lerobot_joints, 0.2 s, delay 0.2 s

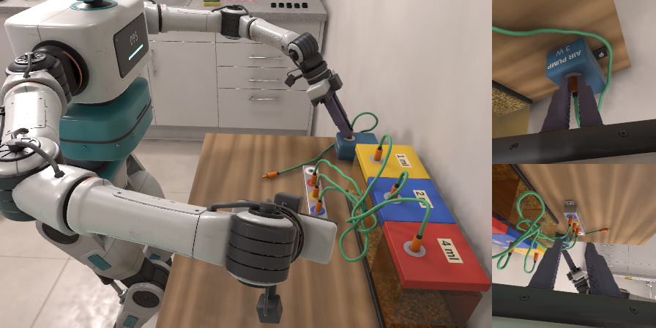R joints 91 66 -90 53 -35 89 -88, 532 -402 179, 22 79 -57, -97 26 -1, 36. L joints 83 22 -85 72 -116 61 -144, 687 72 75, 54 -18 -82, 32 95 0, 12. Torso joints 312. Base. Camera 482 -857 603, -7 81 -58, 100 9 1
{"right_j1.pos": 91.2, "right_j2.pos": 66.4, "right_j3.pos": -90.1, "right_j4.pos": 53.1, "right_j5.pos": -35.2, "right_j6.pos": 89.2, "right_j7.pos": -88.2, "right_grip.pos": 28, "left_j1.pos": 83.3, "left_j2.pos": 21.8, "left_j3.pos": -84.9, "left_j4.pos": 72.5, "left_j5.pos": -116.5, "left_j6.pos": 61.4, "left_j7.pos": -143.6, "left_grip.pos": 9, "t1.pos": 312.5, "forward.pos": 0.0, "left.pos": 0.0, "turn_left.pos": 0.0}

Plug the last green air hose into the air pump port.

{"right_j1.pos": 91.3, "right_j2.pos": 65.8, "right_j3.pos": -90.1, "right_j4.pos": 52.3, "right_j5.pos": -35.3, "right_j6.pos": 89.5, "right_j7.pos": -88.2, "right_grip.pos": 28, "left_j1.pos": 82.2, "left_j2.pos": 20.8, "left_j3.pos": -85.8, "left_j4.pos": 70.5, "left_j5.pos": -115.5, "left_j6.pos": 61.7, "left_j7.pos": -144.6, "left_grip.pos": 0, "t1.pos": 311.0, "forward.pos": 0.0, "left.pos": 0.1, "turn_left.pos": 0.0}
